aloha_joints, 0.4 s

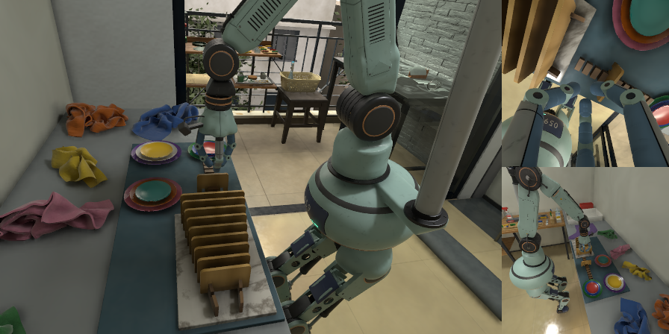R joints 3 4 128 2 38 86, 337 -17 142, 1 2 -100, -2 -100 -2, 16, tips 0 -16 147, 14 8 147, -14 8 146. Torso joints 243. Base. Camera 439 627 548, -24 -81 -53, -97 23 9
[0.061, 0.075, 2.236, 0.041, 0.662, 1.495, 0.12, 0.000, -0.016, 0.147, 0.014, 0.008, 0.147, -0.014, 0.008, 0.146, 0.243, 0.000, 0.000, 0.000]

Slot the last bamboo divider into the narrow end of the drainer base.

[0.217, 0.187, 2.255, 0.068, 0.538, 1.308, 0.11, 0.000, -0.015, 0.147, 0.014, 0.008, 0.147, -0.014, 0.009, 0.147, 0.243, 0.000, 0.000, 0.000]
